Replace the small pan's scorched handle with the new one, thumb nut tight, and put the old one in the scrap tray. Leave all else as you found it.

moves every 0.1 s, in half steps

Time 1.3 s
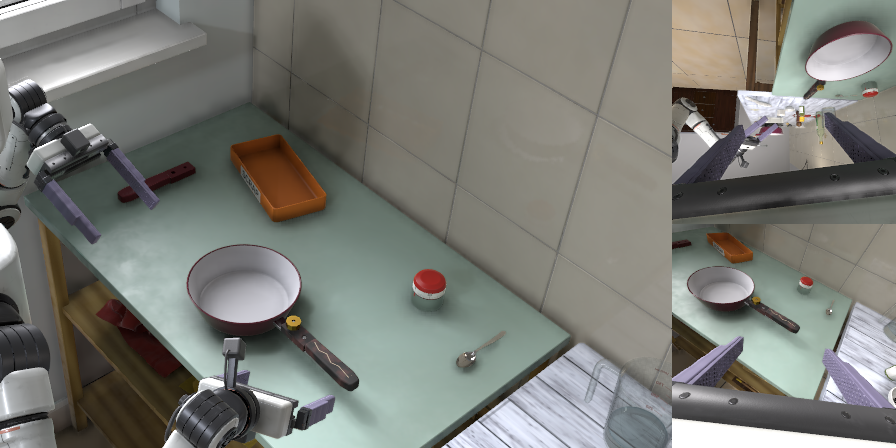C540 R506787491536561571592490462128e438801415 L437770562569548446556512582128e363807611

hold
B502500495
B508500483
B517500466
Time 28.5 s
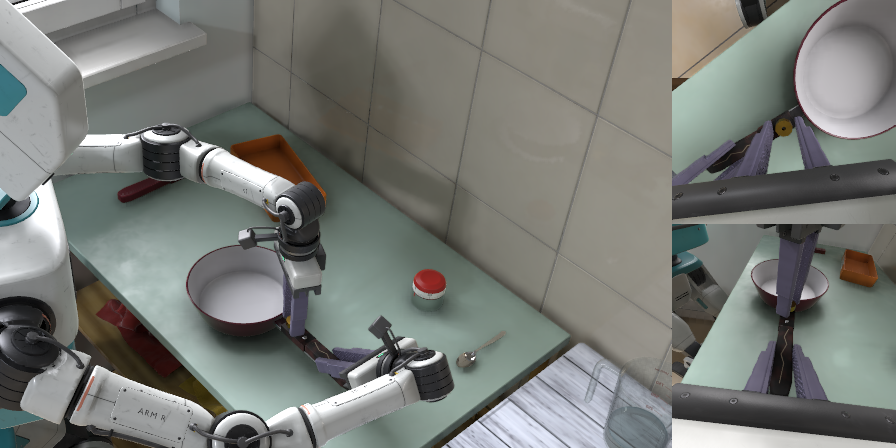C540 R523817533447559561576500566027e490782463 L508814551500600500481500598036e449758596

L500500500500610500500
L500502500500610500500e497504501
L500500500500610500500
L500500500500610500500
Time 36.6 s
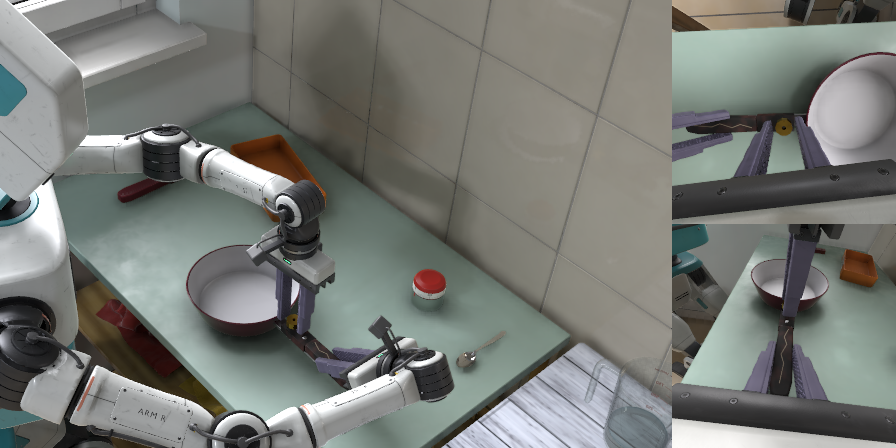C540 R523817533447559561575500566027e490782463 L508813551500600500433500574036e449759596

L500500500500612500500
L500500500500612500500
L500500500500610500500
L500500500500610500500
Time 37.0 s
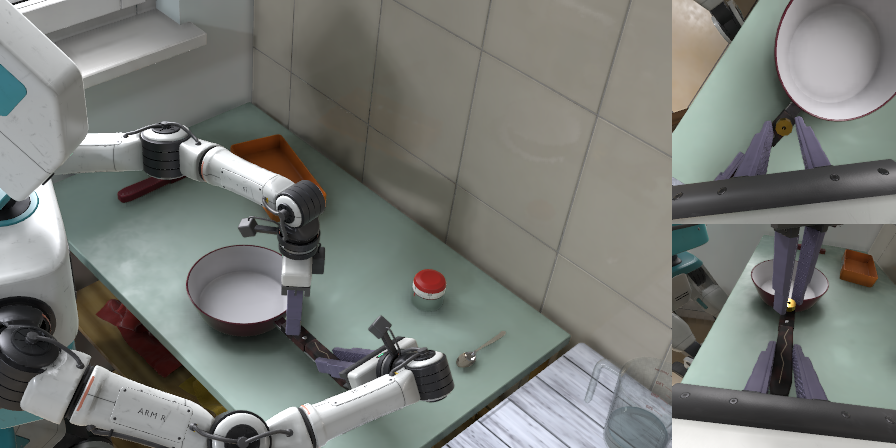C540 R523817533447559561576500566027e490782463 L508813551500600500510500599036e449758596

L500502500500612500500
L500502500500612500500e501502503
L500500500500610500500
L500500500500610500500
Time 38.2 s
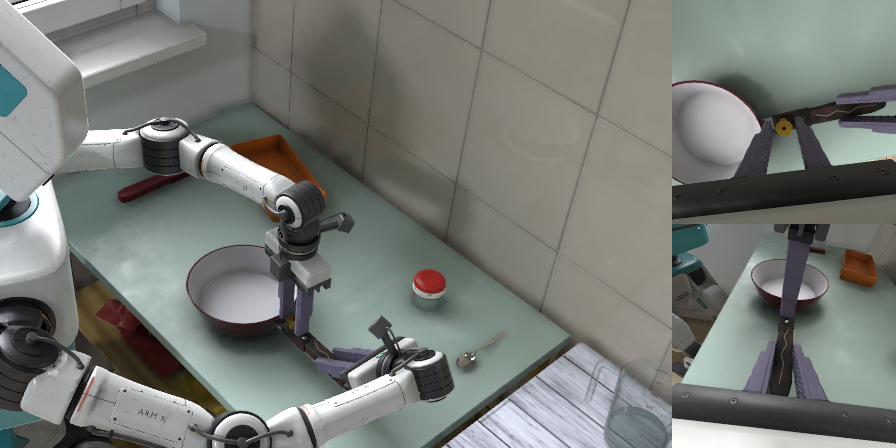C540 R523817533447559561576500566027e490782463 L508814551500600500550500413036e449756597

L500500500500610500500
L500500500500612500500
L500500500500612500500
L500502500500604500500
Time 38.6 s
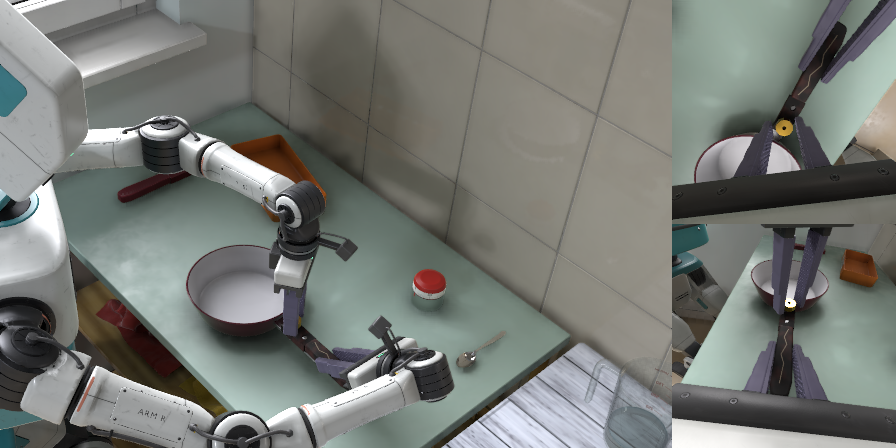C540 R523817533447559561576500566027e490782463 L508814551500600500470500405036e449755597

L500502500500564500500
L500500500500522500500
hold
L500500500500500500464
hold
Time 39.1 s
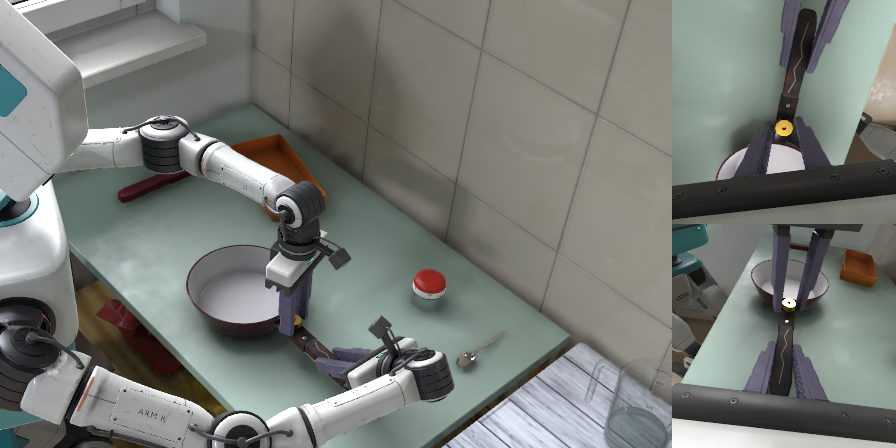C540 R523817533447559561576500566027e490782463 L508814551500600500452500412036e449755597

L500500500
hold
hold
hold
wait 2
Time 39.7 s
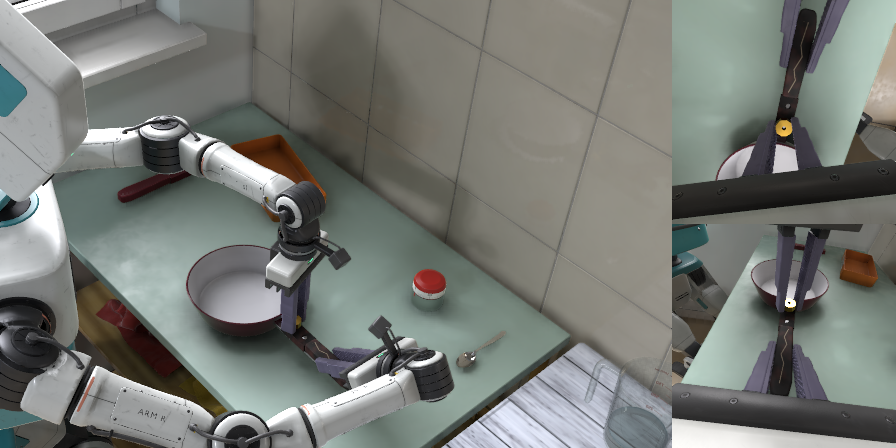C540 R523817533447559561575500566027e490782463 L508814551500600500452500412024e449755597

L500500500500454500500
Re499500502 L500500500500406500500e501508498
L500500500500390500500
L500500500500390500500
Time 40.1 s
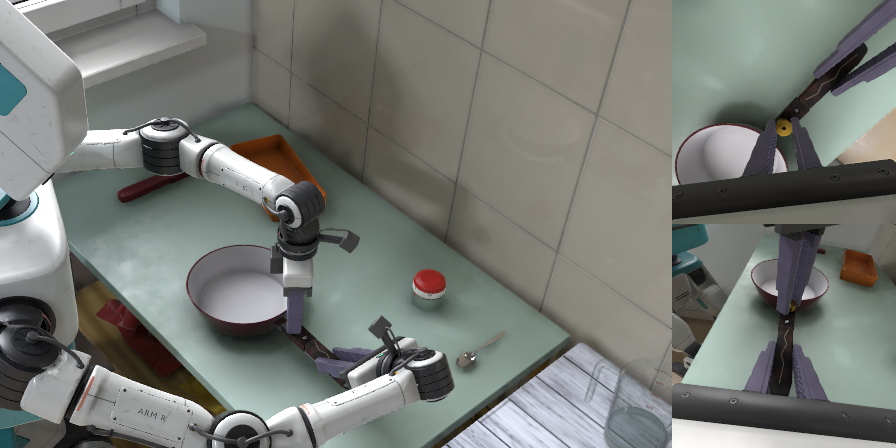C540 R523817533447559561575500566027e489782463 L508814551500600500515500401024e449756597

L500500500500388500500
L500500500500388500500
L500500500500390500500
L500500500500390500500
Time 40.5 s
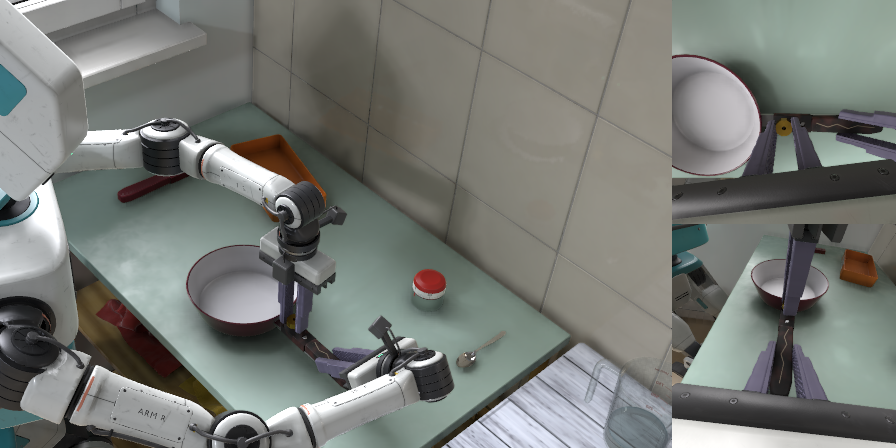C540 R523817533447559561576500566027e489782463 L508814551500600500583500445024e449756597

L500500500500388500500
L500500500500388500500
L500500500500388500500
L500500500500390500500e500510500
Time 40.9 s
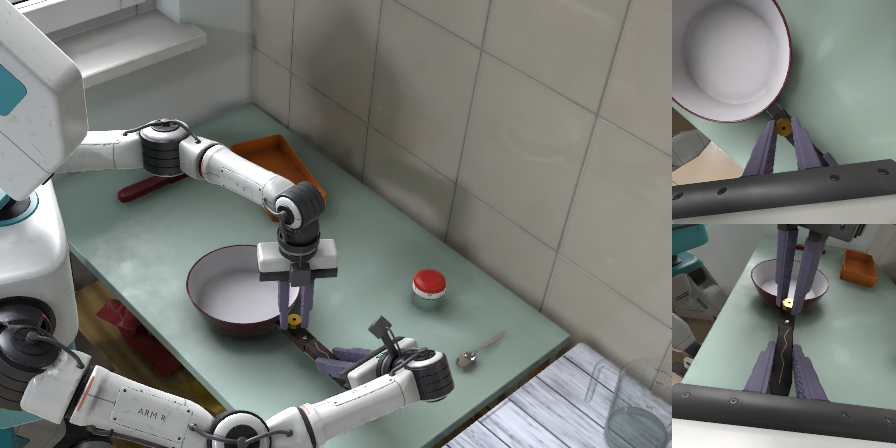C540 R523817533447559561575500566027e489782463 L508814551500600500597500526024e449756597

L498500499500390500500
L498500499500388500500
L500500500500388500500
L499500502500388500500
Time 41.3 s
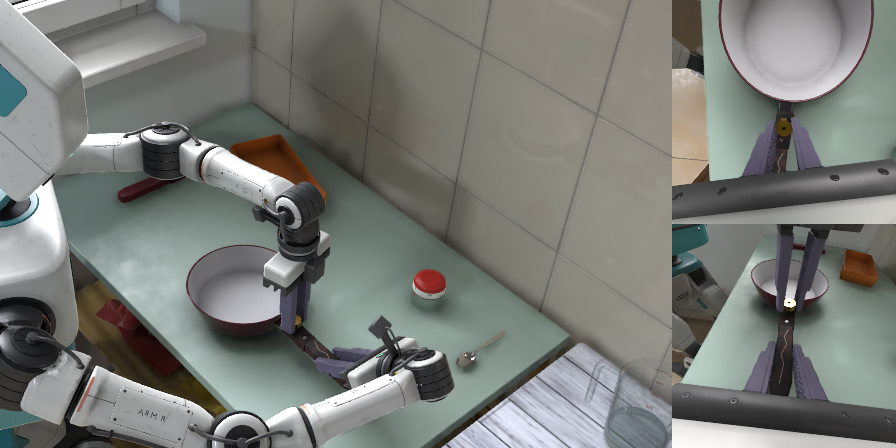C540 R523817533447559561575500566027e490782463 L508814551500600500546500589024e449758596

L499500502500388500500
L500500500500390500500
L500500500500390500500
L500500500500388500500e499512497
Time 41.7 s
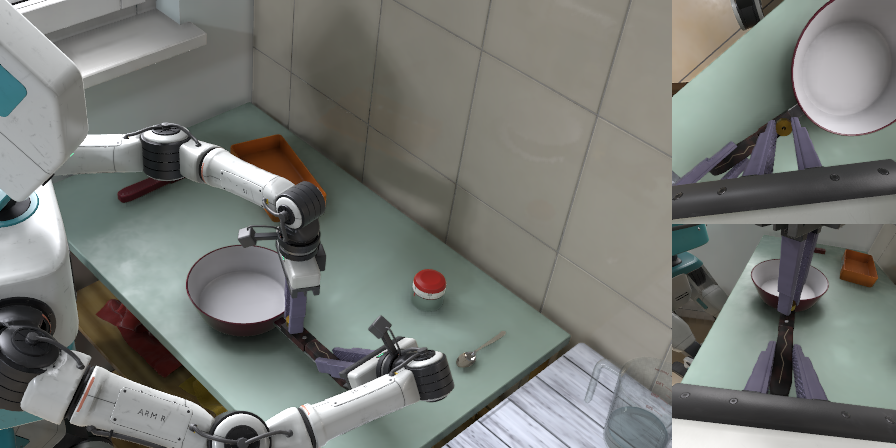C540 R523817533447559561575500566027e489782463 L508814551500600500465500594024e449758596

L500500500500388500500
L500500500500390500500
L500500500500390500500
L500500500500388500500
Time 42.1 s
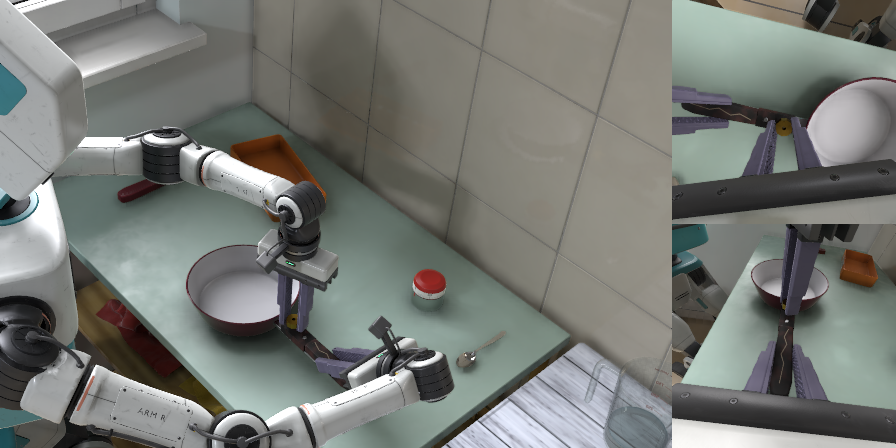C540 R523817533447559561576500566027e489782463 L508814551500600500407500537024e449760596

L500500500500388500500
L500500500500388500500
L500502500500390500500
L500502500500398500500
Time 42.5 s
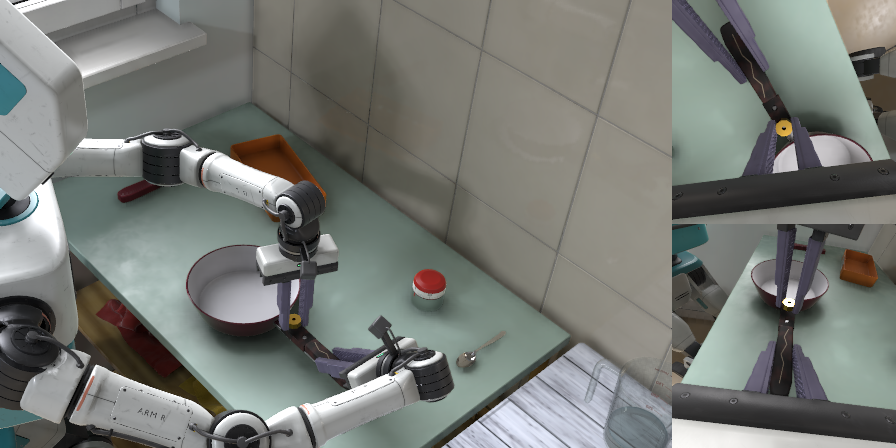C540 R523817533447559561575500566027e489782463 L508814551500600500410500456024e449761595

L500502500500434500500
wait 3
L500498500
L500494500
hold
hold
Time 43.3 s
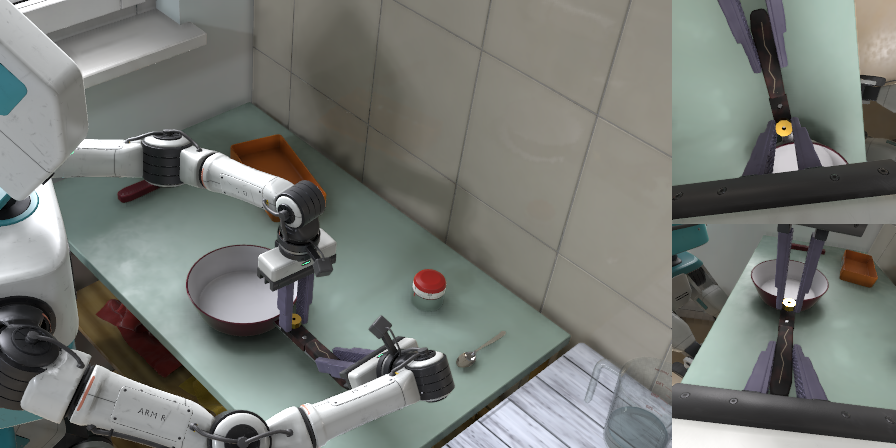C540 R523816533447559561575500566027e489782463 L508814551500600500420500440024e449762596

hold
L500494500500500500512
hold
hold
hold
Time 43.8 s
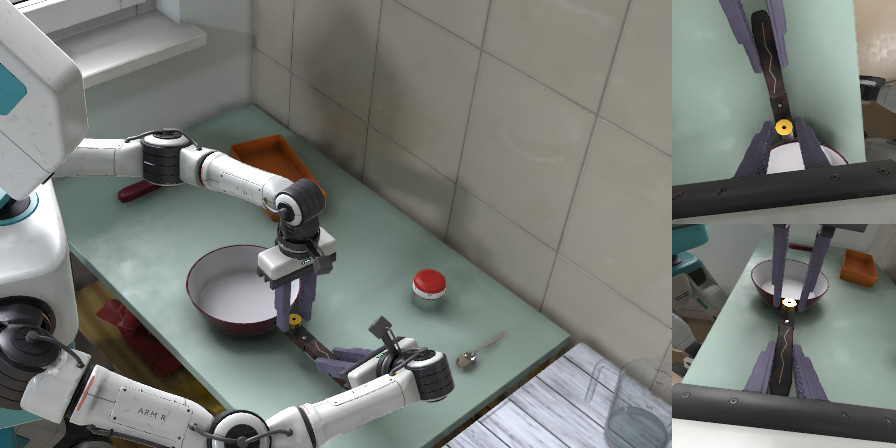C540 R523817533447559561576500566027e489782463 L508813551500600500420500440036e449761596

L500502500500508500500
L500502500500546500500
L500502500500588500500
L500500500500606500500
